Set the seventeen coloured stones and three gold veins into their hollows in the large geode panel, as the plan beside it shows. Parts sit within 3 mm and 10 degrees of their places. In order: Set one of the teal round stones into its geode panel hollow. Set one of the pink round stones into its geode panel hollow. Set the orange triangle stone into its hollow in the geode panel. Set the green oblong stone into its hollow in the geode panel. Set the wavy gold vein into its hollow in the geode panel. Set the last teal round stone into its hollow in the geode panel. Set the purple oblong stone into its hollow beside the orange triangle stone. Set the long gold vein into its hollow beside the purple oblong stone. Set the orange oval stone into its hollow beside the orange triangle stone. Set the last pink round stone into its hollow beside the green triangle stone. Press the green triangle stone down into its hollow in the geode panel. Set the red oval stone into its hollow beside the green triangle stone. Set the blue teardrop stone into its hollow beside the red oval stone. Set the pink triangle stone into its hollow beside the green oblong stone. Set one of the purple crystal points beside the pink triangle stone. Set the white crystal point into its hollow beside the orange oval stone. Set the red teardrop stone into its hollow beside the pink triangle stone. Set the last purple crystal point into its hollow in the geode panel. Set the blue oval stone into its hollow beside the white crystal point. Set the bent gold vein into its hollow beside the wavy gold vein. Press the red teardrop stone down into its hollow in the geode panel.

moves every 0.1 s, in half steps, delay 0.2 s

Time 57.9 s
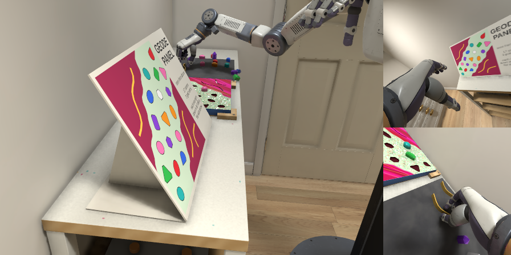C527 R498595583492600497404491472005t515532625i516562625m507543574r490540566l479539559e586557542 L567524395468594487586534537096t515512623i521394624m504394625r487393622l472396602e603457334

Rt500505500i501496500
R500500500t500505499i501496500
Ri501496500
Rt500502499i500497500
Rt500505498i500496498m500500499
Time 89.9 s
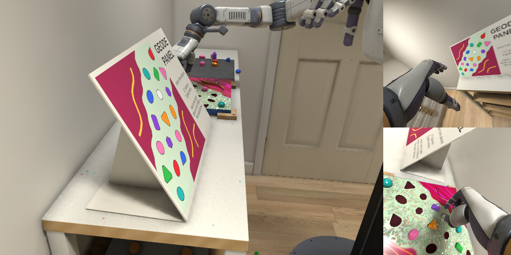C527 R497584502494600500435496424006t516532624i516562625m506543574r490540565l479539559e589538556 L567524395468594487586534537096t515512623i521394624m504394625r487393622l472396602e603457334

R467500642499548501500t500505499i500494499m500500498r500500498l500501498
R467500642499548501500t500509498i501490497m500500497r500500497l501501497e507496504
R467500642499548501500t500499500i499500500m500499501r500500501l501500501e497490503
R466500641499548501500t500495502i499506502m500500502l500500502e487486502
R466500641500548503500r500500502e479486499
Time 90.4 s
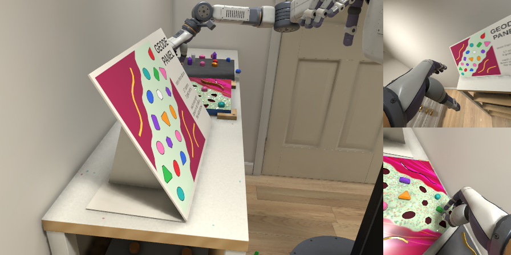C527 R489583537494600499410494457000t515537623i516555624m506544572r490540564l478540557e594539557 L567524395468594487586534537096t515512623i521394624m504394625r487393622l472396602e603457334

R466500641500548503500m500500501l500500501e469482498
R467500634500546503500e460478495
R473506610500538503500
R478510584501528501500
R487524548501516501500
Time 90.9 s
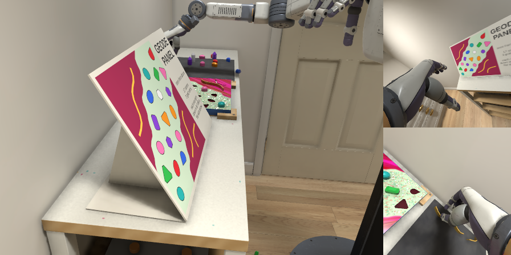C527 R481583572492600499400492496005t515532625i516560626m506544575r490540566l479539560e588535556 L567524395468594487586535537096t515512623i521394624m504394625r487393622l472396602e603457334

R493532521501508501500
R499532504
R499520501
hold
hold
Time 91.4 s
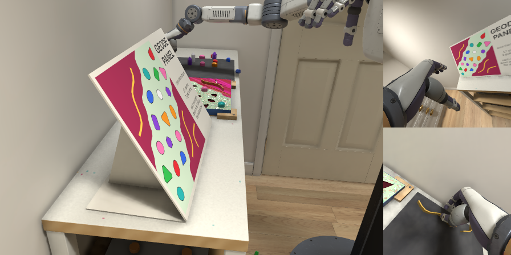C527 R478589584491600500401491510005t515532625i516560626m506544575r490540566l479539560e582536554 L567524395468594487586534537096t515512623i521394624m504394625r487393622l472396602e602457334

R500500500
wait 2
R500502500
R501504501
R501510501
R503516503
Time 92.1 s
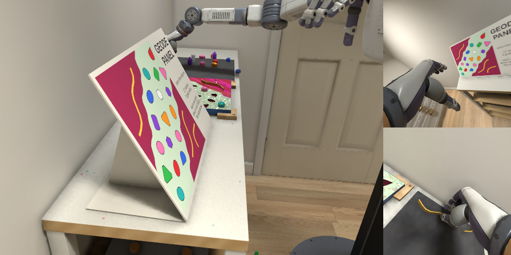C527 R478590584491600501401491509005t515532625i516560626m506544575r490540566l479539560e582536553 L567524395468594487586535537096t515512623i521394624m504394625r487393622l472396602e602457334

R503522500
R500520500
R500514500
R500506500t500507500i501495500
R500504500
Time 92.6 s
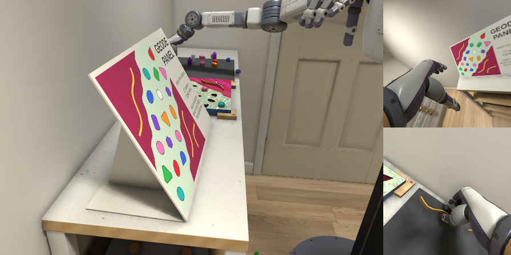C527 R478594584491600501401491509005t515532625i516560626m506544575r490540566l479539560e581538552 L567524395468594487586535537096t515512623i521394624m504394625r487393622l472396602e602457334

Rt500507500i501494500
Rt500506500i501494500
Ri500495500
Rt500506498i500496498m500500499l500500499
Rt501510496i501492496m500500497r500500497l500500497
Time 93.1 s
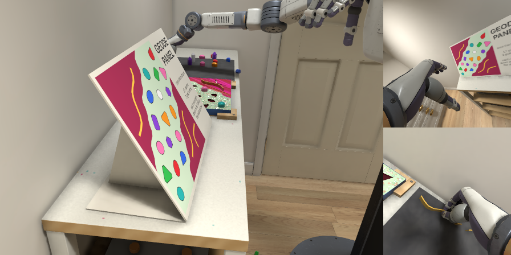C527 R478595584491600501401491509000t515539625i517555626m506544575r490540566l479539560e581539552 L567524395468594487586535537096t515512623i521394624m504394625r487393622l472396602e602457334

Rt501513495i502489495l501500497
Rt501511495m500500497r500500497
Rt501511496i502488496m500500497r500500497l501501498
R500498500m500500497l501500498
R500490500m500500497r500500497l500500498
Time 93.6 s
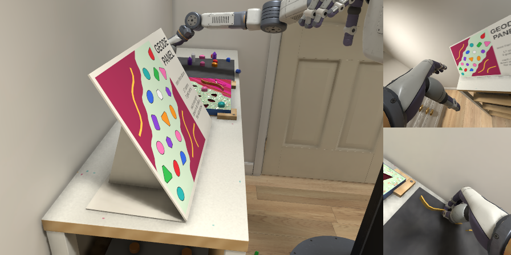C527 R478595584491600501401491509000t515541624i516554625m506544571r490540563l479539557e581539552 L567524395468594487586534537096t515512623i521394624m504394625r487393622l472396602e602457334

R500478500t501512496m500500497r500500497l500500498
R500458497500498500500
R501444490m500500497r500501497l500501498
R502452466500492500500
R503468436500486500500m500500497l500501498
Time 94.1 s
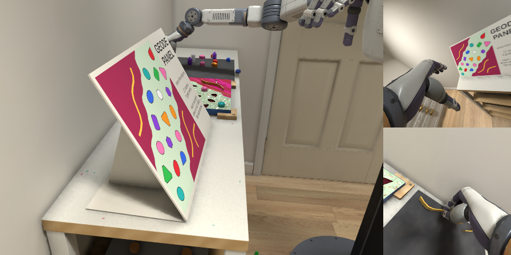C527 R478590584491600501401491509000t515541624i516554626m506544567r490540559l479540553e582537553 L567524395468594487586534537096t515512623i521394624m504394625r487393622l472396602e602457334

R502488400500476500500
R501496374500470500500m500501498r499501499l500501499e521506507
R502500358499466499500e514506502
R503498354499466499500e504508498
R503500351499466499500r500502499e496506496
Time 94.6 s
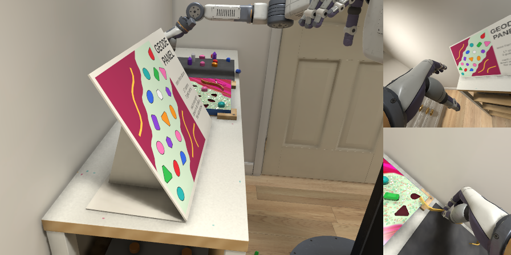C527 R479584562491600500401491492000t515541624i516554626m506545563r490541556l478541551e587536556 L567524395468594487586534537096t515512623i521394624m504394625r487393622l472396602e603457334

R502500353497466500500
R502500350497466500500
R502500350497466500500
R502500353500464500500
R501500360500466500500
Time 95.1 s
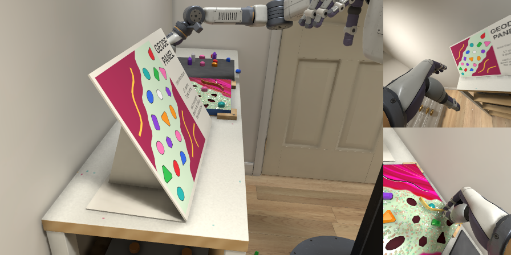C527 R480584525492600497407492464000t515541624i516554626m506545563r490543556l478542551e586537555 L567524395468594487586534537096t515512623i521394624m504394625r487393622l472396602e603457334

R501500377499472501500
R502504402497478500500
R501514441499486499500
R499524472499492499500
R500524492
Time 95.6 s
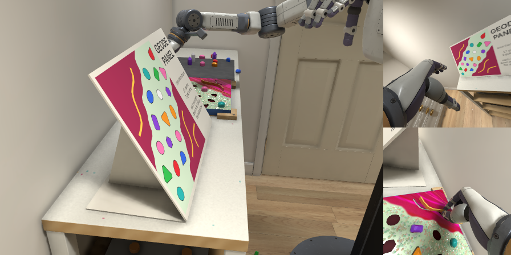C527 R480585495493600495419491442000t515541624i516554626m506545563r490543556l478542551e577543547 L567524395468594487586534537096t515512623i521394624m504394625r487393622l472396602e603457334

R501518499
R501508501
hold
R500500500
hold
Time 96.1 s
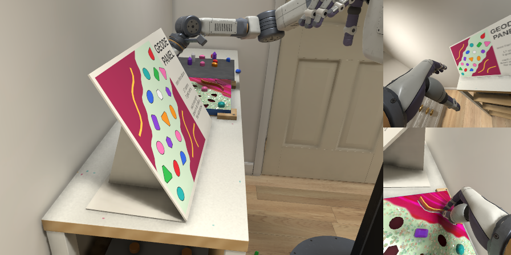C527 R480589493494600494420491440000t515541624i516554626m506545563r490543556l478542551e576546545 L567524395468594487586535537096t515512623i521394624m504394625r487393622l472396602e603457334

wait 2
R500502500
R501504501
R501508501
R501510501
R500510500
hold
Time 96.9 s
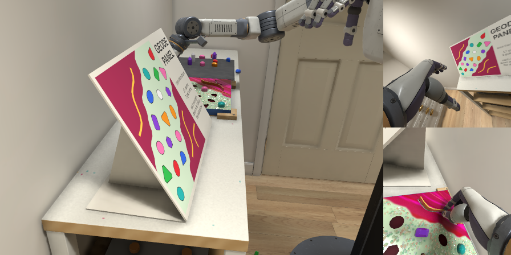C527 R480590493494600494420492440000t515541624i516554626m506545563r490543556l478542551e576546545 L567524395468594487586534537096t515512623i521394624m504394625r487393622l472396602e603457334

R499504499
hold
R499502499
hold
R500500503
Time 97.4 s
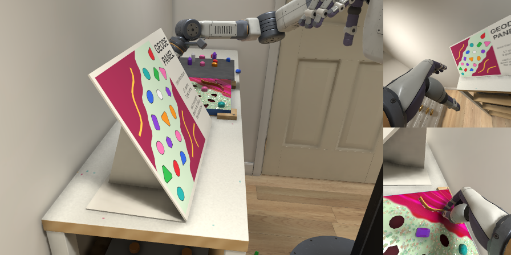C527 R480592493494600494420492440000t515541624i516554626m506545563r490543556l478542551e576547544 L567524395468594487586534537096t515512623i521394624m504394625r487393622l472396602e603457334

R503500503
R504500501
R503500497
R500500497
hold
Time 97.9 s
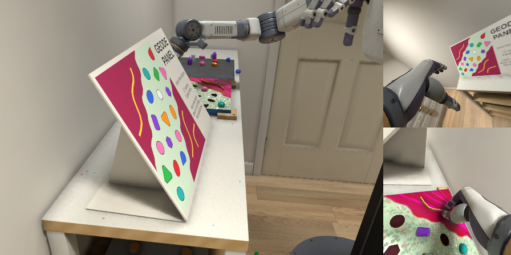C527 R481592493494600494420491441000t515541624i516554626m506545563r490543556l478542551e577547545 L567524395468594487586534537096t515512623i521394624m504394625r487393622l472396602e603457334

R497500500
hold
R500500500
hold
hold
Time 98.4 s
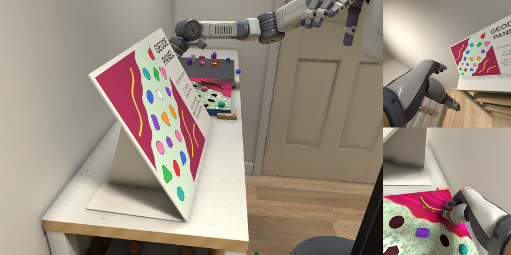C527 R480592493494600494420492441000t515541624i516554626m506545563r490543556l478542551e576547544 L567524395468594487586534537096t515512623i521394624m504394625r487393622l472396602e603457334

hold
Rt501506498i501494498
Rt501500500i500499500
Rt500498500i500502500
Rt500496500i500504500
R500496500t500493499i499507499m500500502r500499502l500499501
R500492500m500500504r500497503l500499503
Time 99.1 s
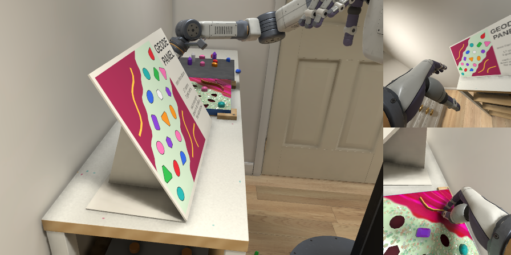C527 R480592493494600494420492441000t515540625i516555626m506545563r490543556l478542551e576547544 L567524395468594487586534537096t515512623i521394624m504394625r487393622l472396602e603457334

R500482500t500496500i499503500m500499504r500498506l500499503
R501474501500502500500m500499507r500499504l501498506
R506460506501504501500m500500504l500500503
R513454510501504501500m500501504r500500502l500500503
R510466507m500500502r500500502l500500502e508466524
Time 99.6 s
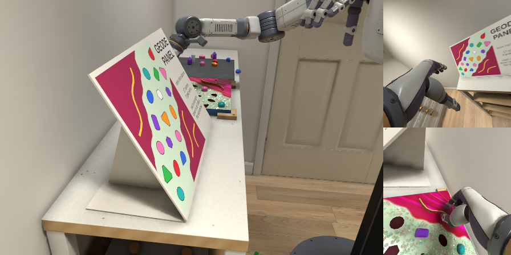C527 R480589493493600494420491441005t515533624i515561625m506544568r490540561l478540555e576546545 L567524395468594487586534537096t515512623i521394624m504394625r487393622l472396602e603457334

R506488503m500500502e498462520
Rt500498500i500502500m500500502r500500502e495462517
R513496512500506500500t500489500i499512500m500500502r500500502l501500501
R536490529500514500500t500489500r500500502e535458536
R553486540500520500500i500509500m500499501r500500502e553462540
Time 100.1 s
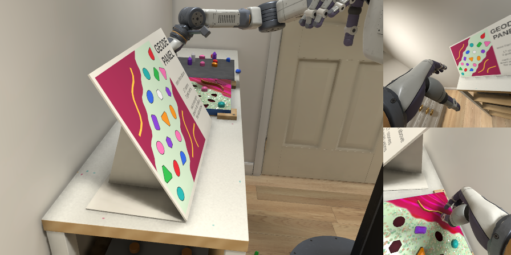C527 R482583494493600495419491442005t515532624i515561626m506544573r490541564l478539559e577538550 L567524395468594487586535537096t515512623i521394624m504394625r487393622l472396602e603457334

R556484540499520499500e562472537
R559484542499522499500e569498526
R571488553500528500500
R584490566500534500500
R598490579501540499500
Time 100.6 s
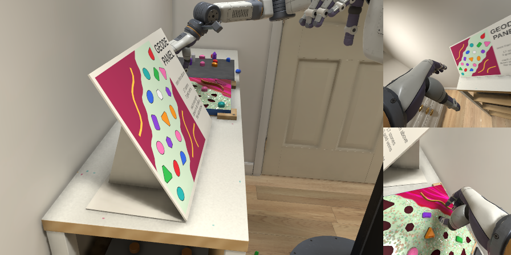C527 R494579503492600496411491455021t515522624i515572626m506543574r490540566l479539559e589531559 L567524395468594487586535537096t515512623i521394624m504394625r487393622l472396602e603457334

R607492588501544499500
R614494589501544499500
R614498586501544499500
R615502579501540499500e637524457
R619506575500538497500e637512448
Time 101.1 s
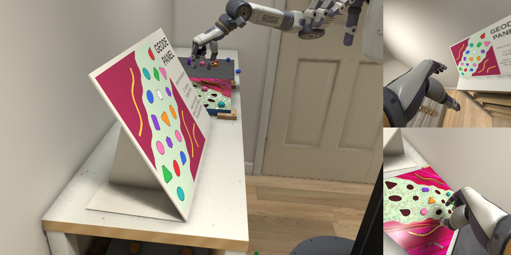C527 R515577520490600498402490484022t515521624i515573626m506543574r490540566l479539559e621546556 L567524396468594487586534537096t515512623i521394624m504394625r487393622l472396602e603457334

R626518573500536497500e641504435
R631532572499534499500
R629546564500532500500
R620554551500530500500
R600566526501528499500
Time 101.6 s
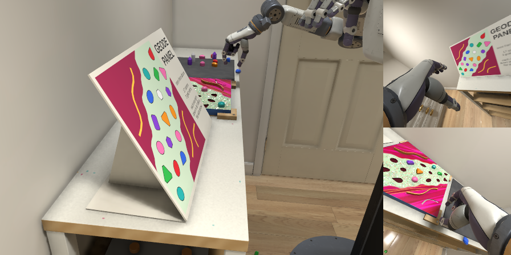C527 R548579542491600502402491520022t515521624i515573626m506543574r490540566l479539559e657550542 L567524395468594487586534537096t515512623i521394624m504394625r487393622l472396602e603457334

R582580503500526497500
R562602481498522496500
R550622468498520496500e525528413
R540634461498520496500e517512442
R537638458498520496500e512506461
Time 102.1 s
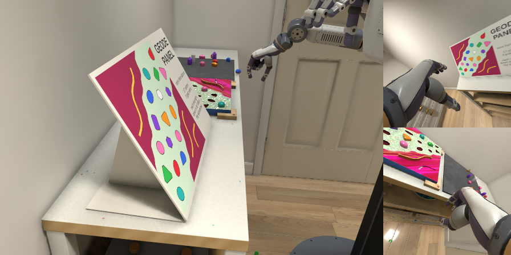C527 R572597547492600503410492542022t515521624i515573626m506543574r490540566l479539559e677553515 L567524395468594487586534537096t515512623i521394624m504394625r487393622l472396602e603457334

R533634454498520496500e502514466
R528628450497520497500e495526462
R525626447499522499500e486532459
R524626448499522499500e479538458
R524628451500520497500e474540461
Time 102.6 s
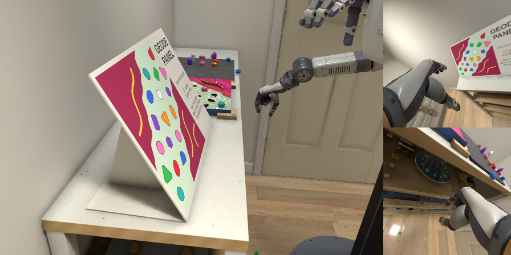C527 R581630536496600503418495557022t515521624i515573626m506543574r490540566l479539559e679557504 L567524396468594487586535537096t515512623i521394624m504394625r487393622l472396602e603457334

R522624460501518499500e468542467
R518612467500514500500e465540473
R513594474500512500500e465534478
R509562484500508500500e476522488
R505534491e486512498
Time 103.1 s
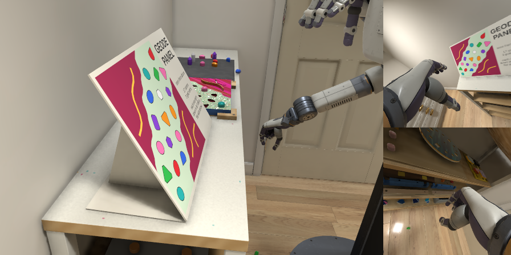C527 R586659526497600503428496569022t515521624i515573626m506543574r490540566l479539559e672567495 L567524395468594487586534537096t515512623i521394624m504394625r487393622l472396602e603457334

R503512497e497504503
Re499500504
hold
hold
hold
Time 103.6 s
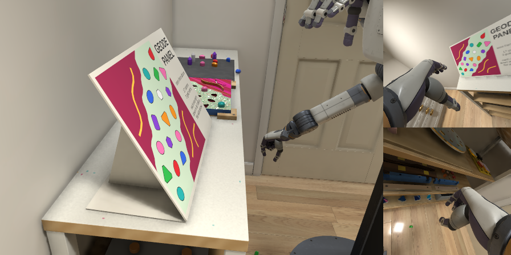C527 R588670523497600503431496572022t515521624i515573626m506543574r490540566l479539559e669570493 L567524395468594487586534537096t515512623i521394624m504394625r487393622l472396602e603457334

L500502500
R500504500e500506500 L500506500e500506500
R500512500e500514500 L500512500e500512500
R500520500e500522500 L500520500e501520499
R500526500e500528500 L500526500e501526499
R500534500e500534500 L500532500e501534499
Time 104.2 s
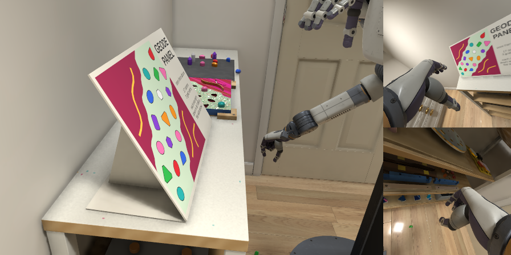C527 R588671523498600503431496572022t515521624i515573626m506543574r490540566l479539559e669571493 L567525395468594487586534537096t515512623i521394624m504394625r487393622l472396602e602458334

R500540500e500540500 L500538500e500540500
R500546500e499546499 L500546500e499544501
R500552500e497548497 L500552500e496548502
R500556500e494550494 L500556500e494550503
R500552500e496548496 L500552500e496548502
